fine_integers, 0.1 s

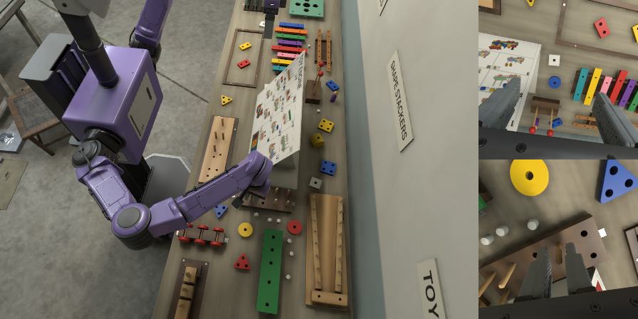R 548 -237 61, 0 0 -100, -96 27 0, 22. L 530 320 303, 0 0 -100, 0 100 0, 94. Base. Camera 551 -605 950, -6 49 -87, 99 14 1
54831,-23667,6061,-18935,25061,21,2169,53002,32028,30287,2,-31415,-1,9400,0,0,0

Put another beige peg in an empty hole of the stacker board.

54834,-23618,6046,-18942,25059,13,199,52999,32034,30287,2,-31417,-1,9400,1,0,0
